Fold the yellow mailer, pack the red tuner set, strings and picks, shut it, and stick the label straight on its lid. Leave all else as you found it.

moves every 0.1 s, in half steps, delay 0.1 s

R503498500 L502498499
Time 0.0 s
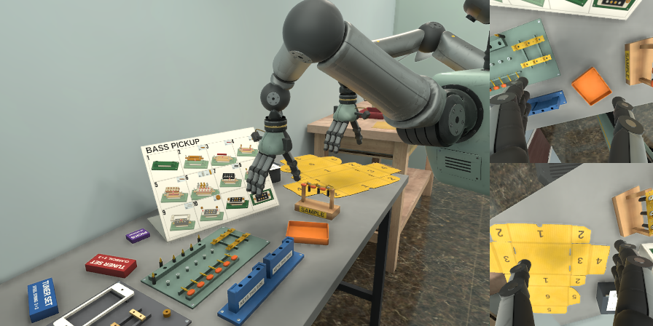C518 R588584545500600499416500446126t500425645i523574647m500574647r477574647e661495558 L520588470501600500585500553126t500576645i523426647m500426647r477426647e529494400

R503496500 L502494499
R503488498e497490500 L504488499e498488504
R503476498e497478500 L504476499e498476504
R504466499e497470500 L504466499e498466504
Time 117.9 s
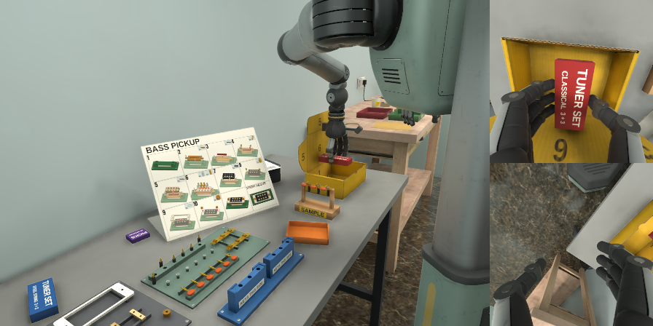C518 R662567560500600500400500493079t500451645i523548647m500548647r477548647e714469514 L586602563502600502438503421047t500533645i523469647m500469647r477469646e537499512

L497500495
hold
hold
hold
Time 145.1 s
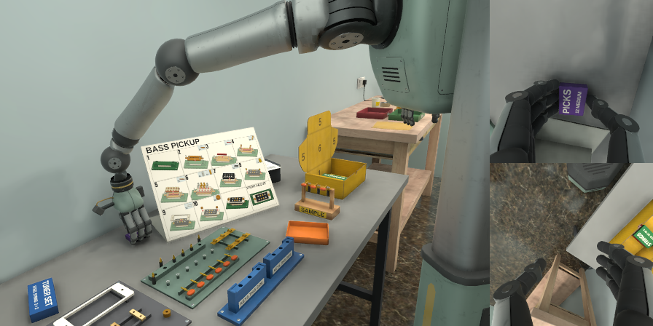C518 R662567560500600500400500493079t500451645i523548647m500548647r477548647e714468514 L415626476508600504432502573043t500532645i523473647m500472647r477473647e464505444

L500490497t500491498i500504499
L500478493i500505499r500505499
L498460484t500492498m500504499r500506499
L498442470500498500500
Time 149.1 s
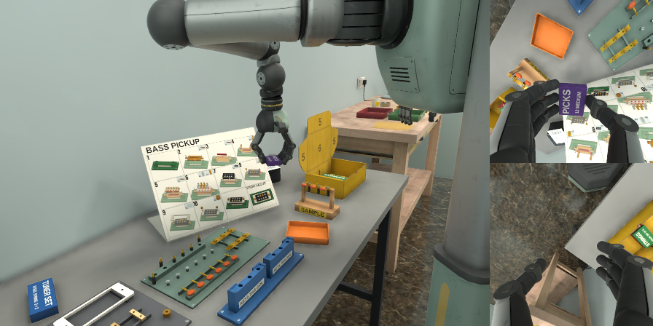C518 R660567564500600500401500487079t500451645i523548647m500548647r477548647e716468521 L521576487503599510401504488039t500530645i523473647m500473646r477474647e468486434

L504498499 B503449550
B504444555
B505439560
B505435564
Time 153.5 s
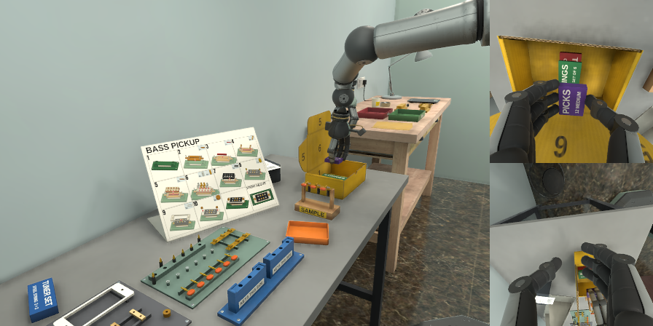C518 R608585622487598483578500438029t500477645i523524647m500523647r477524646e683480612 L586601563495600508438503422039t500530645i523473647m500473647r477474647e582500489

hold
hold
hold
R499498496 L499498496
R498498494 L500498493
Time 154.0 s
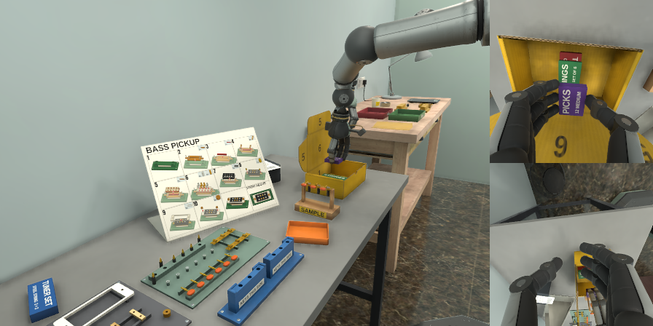C518 R608585622487598484578500438028t500477645i523522647m500522647r477522646e683480612 L586601563495600508438503422039t500530645i523473647m500473647r477474647e582500489

L500498493
hold
hold
L506532505
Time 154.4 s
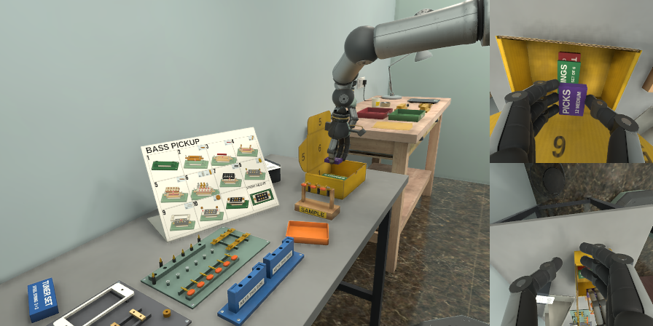C518 R607585621487598484578500438028t500477645i523522647m500522647r477522646e683480612 L586601562495600508438503422039t500530645i523473647m500473647r477474647e581500489

L513566511
L510572507
L504556502
L499536496
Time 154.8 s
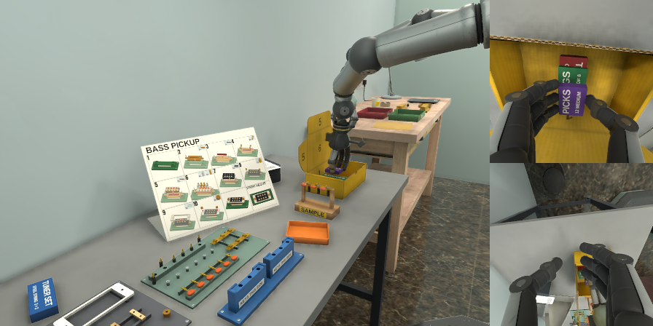C518 R608585622487598484578500438028t500477645i523522647m500522647r477522646e683480612 L588614564495600508438503421039t500530645i523473647m500473647r477474647e585507492

L501518494
L499506496
Lt500493498i500503499r500504499
Lt500498500i500501500m500501500r500501500
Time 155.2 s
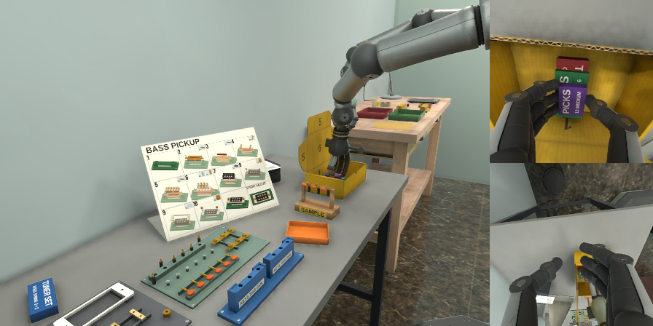C518 R607585621487598484578500438028t500477645i523522647m500522647r477522646e683480612 L587618564495600508438503422039t500530645i523473647m500473647r477474647e587510493

L503496498t500501500i500499500m500499500r500499500
hold
L500496497t500501500i500499500m500499500r500499500
Lt500501500i500499500m500499500r500499500
Lt500503500i500497500m500497500r500497500
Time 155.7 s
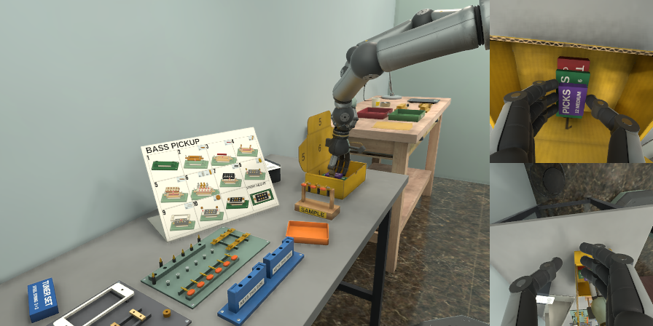C518 R608585622487598484578500438028t500477645i523522647m500522647r477522646e683480612 L588618564495600508438503422042t500532645i523472647m500472647r477472647e587510493

Lt500506500i500494500m500494500r500493500
Lt500505500i500495500
Lt500502500
L500490497i500499500m500499500r500499500
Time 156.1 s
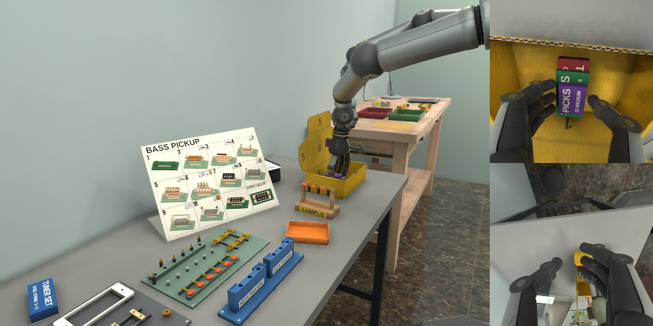C518 R608585622487598484578500438028t500477645i523522647m500522647r477522646e683480612 L588618564495600508438503422051t500536645i523467647m500467647r477467647e587510493

L500468497
R499496496 L496444491t500498500i500502500m500502500r500503500e484464494
R498496494 L483424473500502500500t500497500r500502500
R499498491 L469422446500512500500t500499500i500501500m500501500r500501500
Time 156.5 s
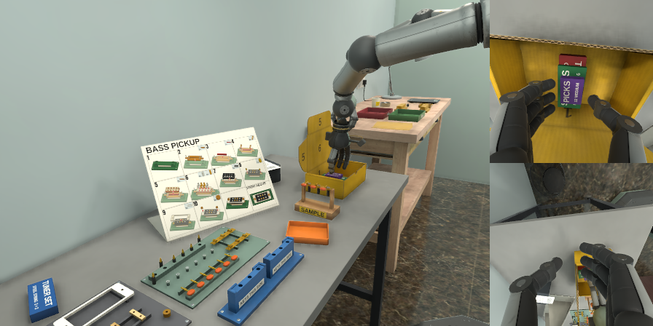C518 R607585621487598483578500438028t500477645i523522647m500522647r477522646e683480612 L587609563495600508438504422050t500535645i523467647m500467647r477467647e585506492

R497498490 L453440418501536502500t500497500i500503500m500503500r500503500
R495498489 L442460399502558503500t500499500i500501500m500501500r500501500
R495498489 L441472400503572505500t500493499i500504499m500504499r500504499
R496498491 L444476415503578505500t500498500i500502500m500502500r500502500e466456408
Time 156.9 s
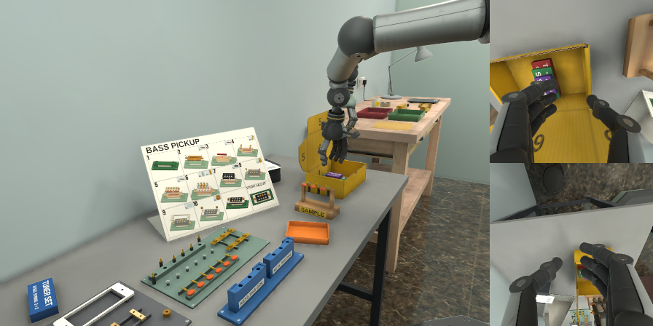C518 R606585620487598484579500438028t500477645i523522647m500522647r477522646e682480612 L576598545496599511416503445047t500533645i523469647m500469647r477469647e572495473

R497498492 L449476428505578504500t500495500i500505500m500505500r500505500e475456427
R498498494 L450476440505578504500t500498500i500501500m500501500r500502500e487466433
R500498493 L443478447504580502500t500500501r500501500e487472448
R499498491 L431478458506580501500t500498500i500502500m500503500r500503500e498474470
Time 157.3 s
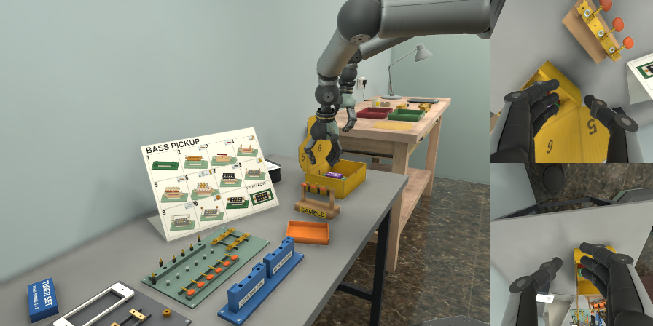C518 R605585619487598484578500438028t500477645i523522647m500522647r477522646e681480611 L565593530501599516400501501039t500529645i523472646m500472647r477473647e566486454

R497498492 L412472487507576500500t500495500i500504500m500505500r500505500e502476506
R499498496 L403468513504570499500e507484547
R497496500 L416468538503554500500i500504500m500504500e515486583
R503504498 L444478542503536500500t500495499i500502500r500503500
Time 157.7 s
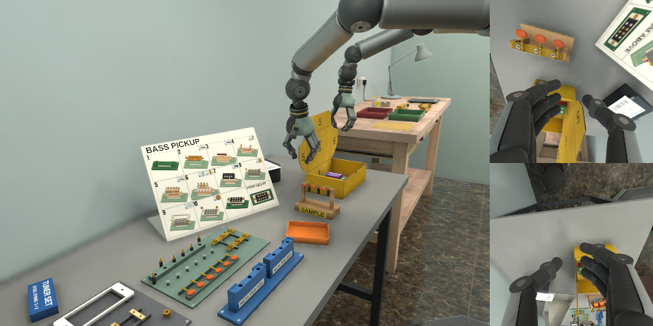C518 R604585617487598484578500438028t500477645i523522647m500522647r477522646e681479611 L545587529511598517415501553032t500526645i523475646m500476646r477477647e566480454

L475482530t500499500i500499500m500500501r500501500
L497494507501504502500i500500501m500501500
Li500501500
Lm500501500
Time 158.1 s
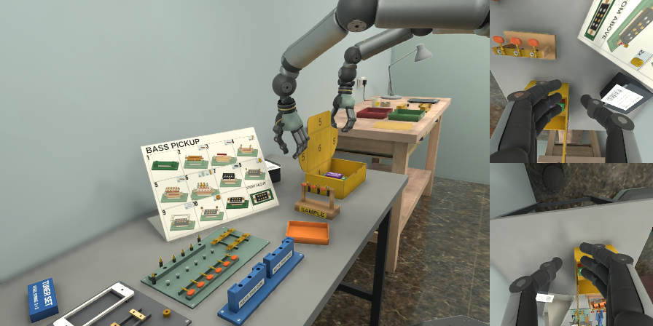C518 R604585618487598483578500438028t500477645i523522647m500522647r477522646e681480611 L540585535513598517422500562029t500524645i523476647m500478647r477478647e569480464

hold
hold
R504502502 L504500502
hold
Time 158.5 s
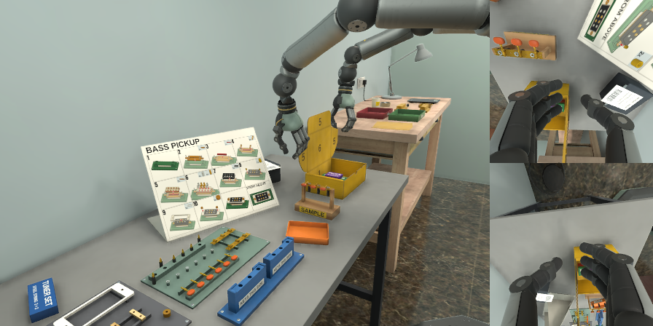C518 R604585617487598484578500438028t500477645i523522647m500522647r477522646e681480611 L540585534513598517421500562028t500524645i523477646m500478647r477478647e569480464

hold
hold
hold
R498498484500506500500t500501500i500499500m500499500 L513500505500496500500t500499500m500501500r500501500
R492498469500512500500t500505500i500496500m500495500r500496500 L527500517500494500500t500496500i500504500m500505500r500504500
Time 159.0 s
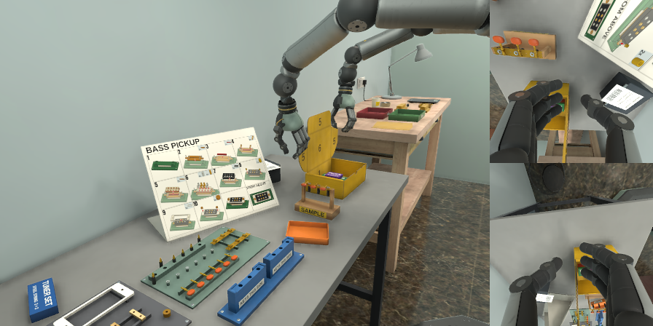C518 R604585618487598484578500438028t500477645i523522647m500522647r477522646e681480611 L540585535513598517421500562028t500524645i523477646m500478647r477478647e569480464

R479498456i500495500 L536498533t500495500m500506500r500505500
R466498453t500505500i500495500m500495500r500495500 L539496544i500504500r500505500
R465500458t500501500i500499500m500499500r500499500 L533498540t500496500i500505500
R472498468t500505498i500498499m500497499r500498499 L527500530t500497499i500502500m500503499
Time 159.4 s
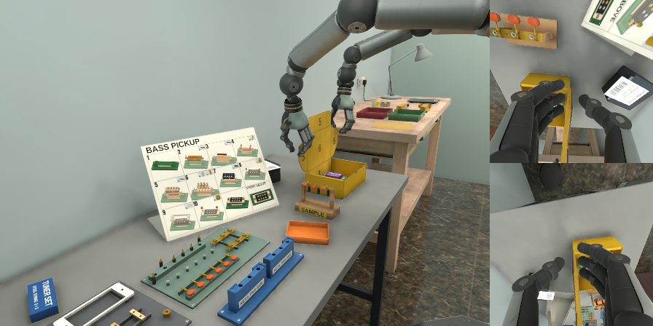C518 R600585609486598484575500434019t500481645i523518647m500518647r477518646e678481609 L547585541512598517420500560020t500520645i523481646m500483647r477483647e570480467

R484496482t500501500i500499500m500499500r500499500 L516498516t500499500m500501500
Rt500503499m500498499 Lt500499500r500501500
R504498499t500506498i500497499m500497499r500497499 Lt500494498i500503499m500503499r500503499
Rt500500501i500499500m500499500r500500501 L502498499t500500501i500501500m500502500r500501500
